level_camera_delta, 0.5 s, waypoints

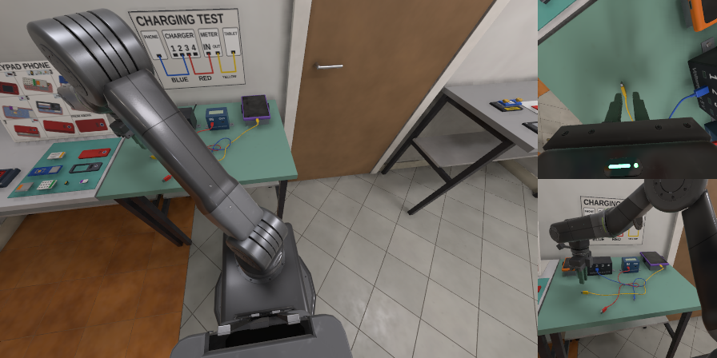R -483 481 533, 1 100 0, 27 0 96, 19. Base. Camera 1395, 0 80 60, 100 0 0

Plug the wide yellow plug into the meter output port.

R495501490500487501500 B500500500
